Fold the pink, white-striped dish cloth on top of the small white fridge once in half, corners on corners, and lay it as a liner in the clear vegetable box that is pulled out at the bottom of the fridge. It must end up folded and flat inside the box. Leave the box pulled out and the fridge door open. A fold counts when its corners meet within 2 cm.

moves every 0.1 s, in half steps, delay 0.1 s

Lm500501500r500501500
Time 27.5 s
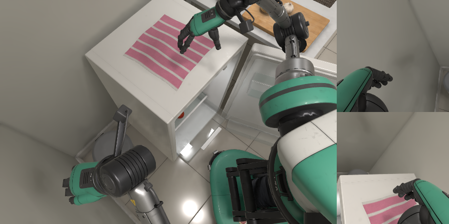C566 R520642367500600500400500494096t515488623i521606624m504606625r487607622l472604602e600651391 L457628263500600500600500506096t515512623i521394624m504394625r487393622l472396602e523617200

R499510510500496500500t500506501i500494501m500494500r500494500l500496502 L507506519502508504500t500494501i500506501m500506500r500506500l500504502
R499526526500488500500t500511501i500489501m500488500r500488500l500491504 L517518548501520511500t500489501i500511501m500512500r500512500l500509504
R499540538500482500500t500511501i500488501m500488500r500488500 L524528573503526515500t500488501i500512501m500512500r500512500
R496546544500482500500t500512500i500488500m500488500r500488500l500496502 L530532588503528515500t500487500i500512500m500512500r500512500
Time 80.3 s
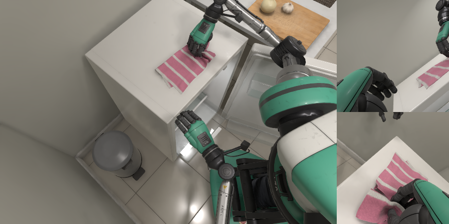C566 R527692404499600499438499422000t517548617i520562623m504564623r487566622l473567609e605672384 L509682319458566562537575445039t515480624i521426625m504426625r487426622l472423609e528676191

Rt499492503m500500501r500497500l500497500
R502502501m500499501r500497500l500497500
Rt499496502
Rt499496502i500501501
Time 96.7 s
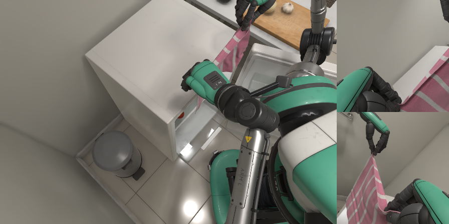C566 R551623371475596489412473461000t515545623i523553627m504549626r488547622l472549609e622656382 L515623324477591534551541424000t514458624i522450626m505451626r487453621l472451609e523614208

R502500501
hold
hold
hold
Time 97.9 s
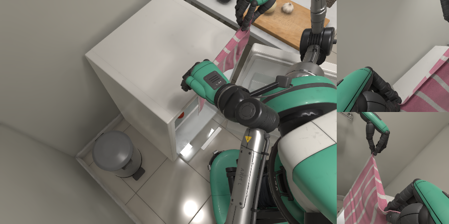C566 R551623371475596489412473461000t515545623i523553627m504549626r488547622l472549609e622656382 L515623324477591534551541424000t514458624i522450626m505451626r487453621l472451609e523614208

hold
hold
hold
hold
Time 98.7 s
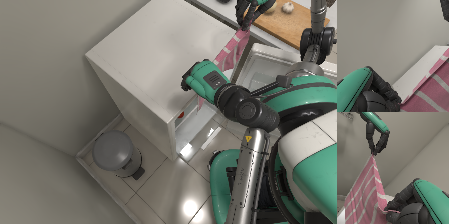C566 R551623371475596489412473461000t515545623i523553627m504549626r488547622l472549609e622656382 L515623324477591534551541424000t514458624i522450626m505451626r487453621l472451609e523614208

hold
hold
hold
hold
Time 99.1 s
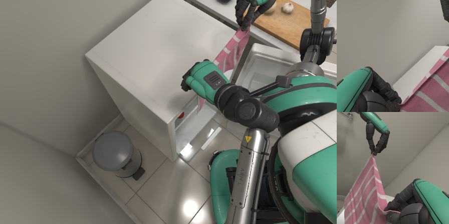C566 R551623371475596489412473461000t515545623i523553627m504549626r488547622l472549609e622656382 L515623324477591534551541424000t514458624i522450626m505451626r487453621l472451609e523614208

hold
hold
hold
hold
hold
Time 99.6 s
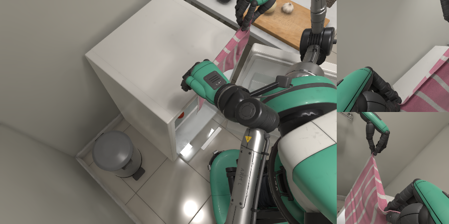C566 R551623371475596489412473461000t515545623i523553627m504549626r488547622l472549609e622656382 L515623324477591534551541424000t514458624i522450626m505451626r487453621l472451609e523614208

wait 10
R502526501 L497524497
R504552501 L498550496502500501500
R506566500 L498568496
R503570500 L498570496503498503500
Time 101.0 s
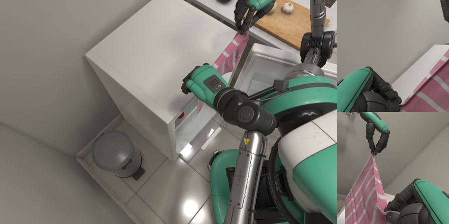C566 R552628371476596489412473461000t515545623i523553627m504549626r488547622l472549609e625660379 L515628324477591534551541424000t514458624i522450626m505451626r487453621l472451609e522616207

R496568505e523540464 L494568500e491526492
R490560512 L486560507503500500500
R479544521501502498500 L473544516504502501500
R467530530501504498500 L462530526505502504500
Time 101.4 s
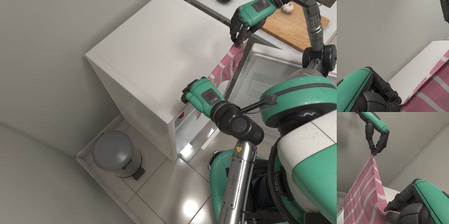C566 R551642372476596489412473462000t515545623i523553627m504549626r488547622l472549609e629669372 L514642324476590536551543425000t514458624i522450626m505451626r487453621l472451609e520622206

R456518536501506498500 L453518533506502505500
R449510544503506500500 L445510537506502505500
R444506547503506500500 L440506543506502502500
R441506550501506498500e474470530 L435504545507504504500e498512533
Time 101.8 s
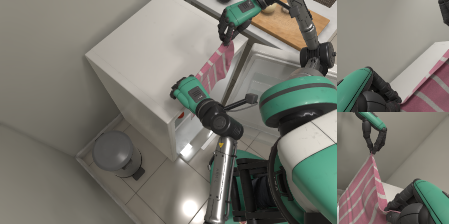C566 R542646379476597490410474464000t515545623i523553627m504549626r488547622l472549609e627667375 L505647331474588540548547426000t514459624i522450626m505451626r487453621l472451609e519627210

R441508550501506498500 L435508545506504505500e501502533
R441514550501506498500e462486528 L437512543506502505500e504494535
R441526550503504497500e457500526 L437522543512500508500e502510538
R439536550504504498500 L435530545516500511500
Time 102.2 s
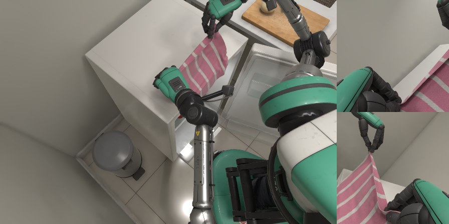C566 R529648389477597491409475468000t515545623i523553627m504549626r488547622l472549609e620662382 L492648341474586544545551426000t514459624i522450625m505451626r487453621l472451609e519628218

R437544552503504497500 L433542545516500511500
R436548553503504497500 L431544546519498511500
R436552553503504497500 L434546546519498511500
R440552551504504498500 L438546545519500511500
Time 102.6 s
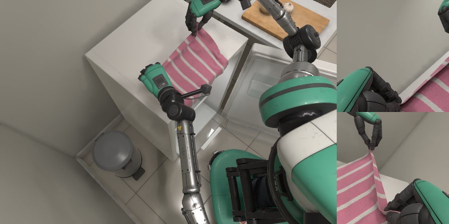C566 R515656399479597492407478470000t515545623i523553627m504549626r488547622l472549609e611660386 L479656352468578554540563433000t514458624i522450625m505451626r487453621l472451609e519638226

R449546544504504498500 L446540538518500513500
R459538536503504497500 L457534529516498511500
R476522522 L474522515510498506500
R493508508503502500500 L487510502
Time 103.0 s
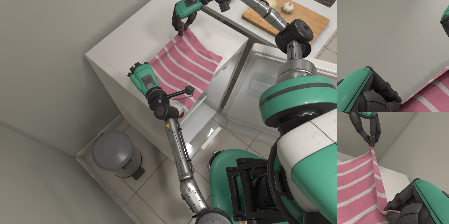C566 R504666408481598493406480472000t515545623i523553627m504549626r488547622l472549609e604657390 L467664361462568563535573442000t514458624i522450625m505451626r487453621l472451609e523652237

R502502501
hold
L497502497
hold
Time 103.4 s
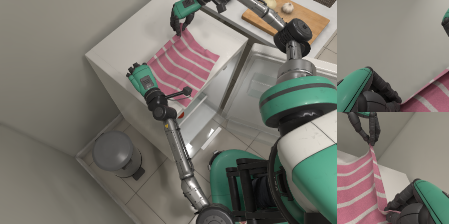C566 R503666409481598494406480472000t515545623i523553627m504549626r488547622l472549609e604657390 L466665362462566564535575443000t514458624i522450625m505451626r487453621l472451609e524654239

R503504503 L501504496497498500500
R511508502501496498500 L514508493491496495500
R519516503501492496500e510496498 L526514491484496491500
R523520504502490494500 L536518489482496490500e489462485
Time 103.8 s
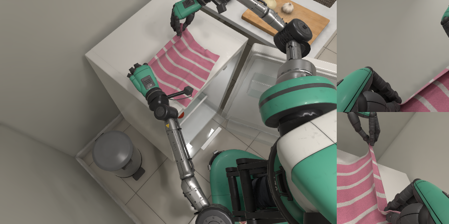C566 R504667409481598495406480471000t515545623i523553627m504549626r488547622l472549609e604657390 L468666362462569562536573442000t514458624i522450625m505451626r487453621l472451609e523654238

R527522502502490494500 L540520487481494489500e490466487
R530524499501490496500 L540522484479494487500
R534524495501490496500 L541524480479496487500
R541524485502494494500 L545526475476498485500
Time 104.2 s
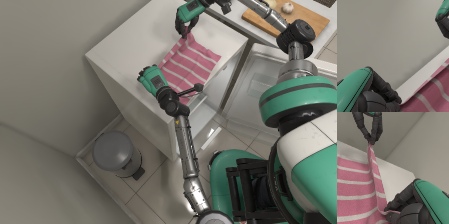C566 R509672409485599494408484464000t515545623i523553627m504549626r488547622l472549609e607658389 L477670359467579551544561434000t514458624i522450626m505451626r487453621l472451609e522647236

R549526476e534528479 L547528469473498482500
R556528469501500496500e542540470 L548528465472498484500
R556528466502500494500e544536467 L548528465472500484500
R551524468e540526469 L540528469473500482500
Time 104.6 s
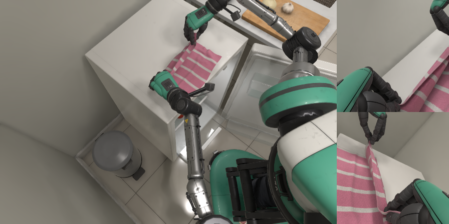C566 R519677404488599495408487462000t515545623i523553627m504549626r488547622l472549609e614663384 L488676353476590536551543425000t514458624i522450626m505451626r487453621l472451609e521641233

R541518474501500496500e535512475 L529520475476500485500
R525510487e520504486 L516512485485500490500
Re503502497
L495500496497498500500
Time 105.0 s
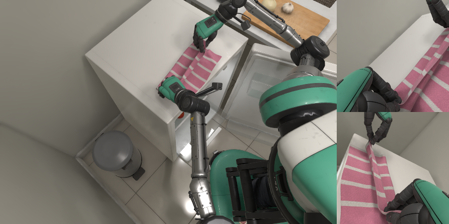C566 R527680399490599496408490462000t515545623i523553627m504549626r488547622l472549609e621667379 L496681348486597521554526420000t514458624i522450626m505451626r487453621l472451609e521638233

hold
hold
hold
R515508497498502509500 L504508495505500504500
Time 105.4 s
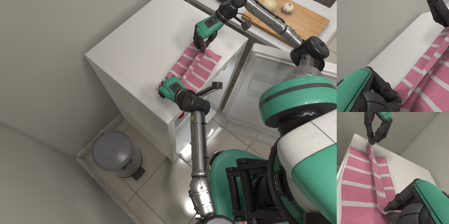C566 R527680399490599496408490462000t515545623i523553627m504549626r488547622l472549609e621667379 L496681348486597521554525420000t514458624i522450626m505451626r487453621l472451609e521638233

R529514493493504520500 L511514493508500507500e493524484
R539518491492506525500 L516516493509500508500e493534481
R542520488492506525500 L518516494512500508500e494536482
R537520487491506526500 L516520493512500508500e496540480
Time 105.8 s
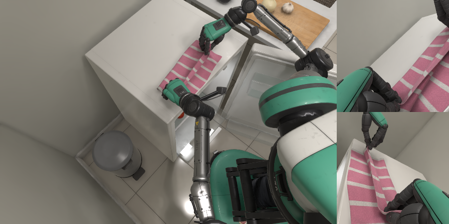C566 R533683397476597492409475466000t515545623i523553627m504549626r488547622l472549609e627674371 L499683348482595526553532421000t514458624i522450626m505451626r487453621l472451609e520642231

R532520490490506523500 L514520493510500506500e499542483
R522520493494504513500 L512518495506500505500e499538489
R514520493 L508518494e501530493
R510520495 L505518494
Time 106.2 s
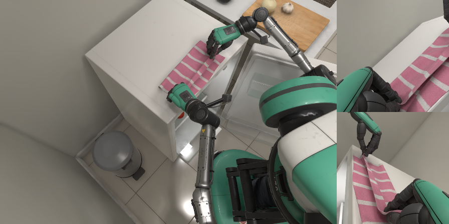C566 R538687395463592488412461471000t515545623i523553626m504549626r488547622l472549609e632683359 L502687347478592532551539423000t514458624i522450626m505451626r487453621l472451609e520650227

R505514497 L505512494
R504510498 L504510495
hold
hold
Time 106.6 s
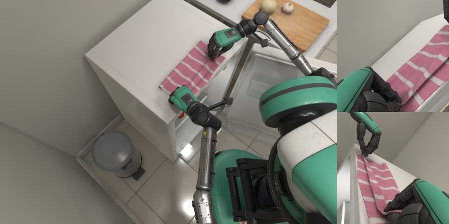C566 R539689394463592488412461471000t515545623i523553626m504549626r488547622l472549609e633684356 L503690346478592532551539423000t514458624i522450626m505451626r487453621l472451609e520653226

R500500500
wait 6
R502500501t507539475i495471485 L498498499t508458473i496527485l500499500
R503498503t504526485i496481491m501495495r499507501l498506502 L500496497t505471484i498516492m500505495r500494501l498494501
R504498501t501498498i498503498m500513500r499514501l498517502 L500496494t502499497i499494499m499489499r499482502l498484501
R504498501t500476502i499518500m500521501r499524501l500523500 Lt501520500i500480500m499474501r499477502l500477500
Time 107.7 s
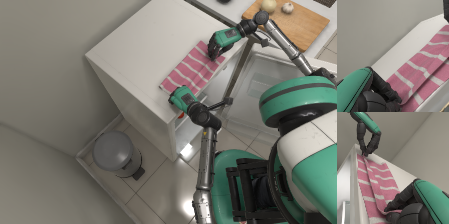C566 R539689394463592488412461471000t515545623i523553627m504549626r487549622l472550609e633684356 L503689346478592532551539423000t514458624i521450626m505451626r487451621l472450609e520653226

R504498501t500471502i498520500m501518500r500518500 L498498496t501526501i501478499m499478500r501485500
R504496501t500476501i499517499m501514499r501509499 L503496497i500481499m500486499r501491498
Rt500491500i499506499r501505499l501506499 L503496497t500509501i500493500m500496499r501494499l501494499
R503498500t500499500m500503500l501504500 L503496497t500501500m500499500
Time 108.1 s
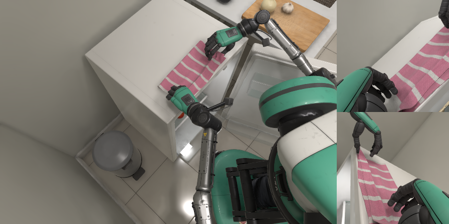C566 R540689394463592488412461471036t515521624i521573626m504571625r487571622l471572609e633684356 L503689345478592532551539423037t515479624i521427625m504427625r487430622l471427610e519653225

R503498500i500499500 L503496497r500498500
R504496501 L503498497i500501500
L503498497
R506496502 L504496495
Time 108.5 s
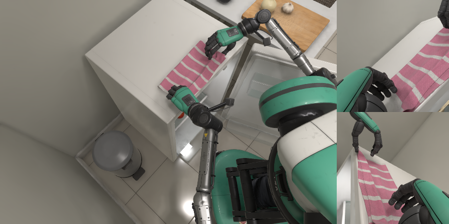C566 R541688395463592488412462471039t515519624i521574625m504574625r487574622l472577609e633684356 L504688344478592532551539423039t515480624i521426625m504426625r488426622l472423609e519652225

R522494508 L509494487
R538486511 L515486479
R538462511 L515462476
R525442508500498500500 L514442478
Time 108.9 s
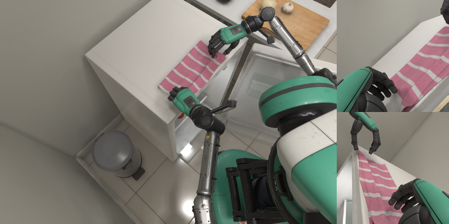C566 R545687396464592488412462471039t515519624i521574625m504574625r487574622l472577609e634683355 L506687342478592532551539423039t515480624i521426625m504426625r487426622l472423609e519652222

R505450504504488493500 L509452474506500502500e495478472
R490470502509478484500 L509472468509500505500
R482482500513474479500 L506488463510498506500
R479488497513474479500 L505494460510500506500
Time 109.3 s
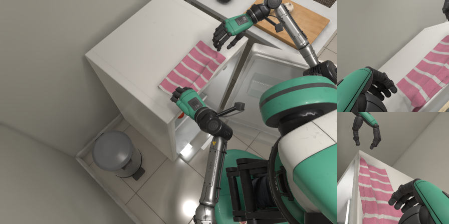C566 R548677397470595488413467462039t515519624i521574625m504574625r487574622l472577609e633677362 L508677336476590535550543425039t515480624i521426625m504426625r487426622l472423609e518648216

R479490497511474481500e478454550 L504498459510500506500
R479490497511474481500 L504500461510500506500
R480492499513474479500 L503502469510500506500
R483494498511476481500 L502502476510500506500
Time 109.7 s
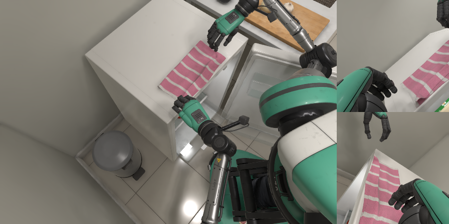C566 R544675397486599492419485443039t515519624i521574625m504574625r487574622l472577609e628668374 L509676327471586543548551429039t515480624i521426625m504426625r487426622l472423609e518653205

R491496498508486488500 L502502486506500505500
R498498499503494497500
hold
R500500500
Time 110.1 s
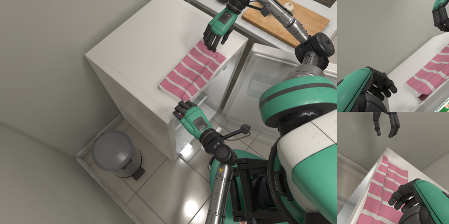C566 R542674397496600497425495434039t515519624i521574625m504574625r487574622l472577609e623663379 L509677324468583547546556432039t515480624i521426625m504426625r487426622l472423609e519656201

R495500496 Lt500498500i500503500m500503500r500503500l500504500
R472500481504498495500 L503506505507502504500t500492500i500508500m500508500r500505500l500506500
R446502464508494491500 L505514512513504509500t500496500i500502500m500501500r500505500
R429504450509492489500e450494531 L505520515516506509500t502482496i500509498m500504499r500505500l500505500e510540501
